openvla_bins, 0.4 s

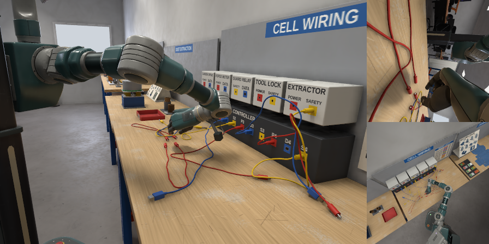R -26 39 930, -26 39 88, -95 6 -31, 9, tips 15 29 125, 15 64 125, 6 43 74, -10 40 66, -21 39 60. Base. Camera 339, 1 -97 -25

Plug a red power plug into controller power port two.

128 131 129 127 127 128 24 128 128 128 128 128 128 128 128 128 128 128 128 128 128 128 128 128 128
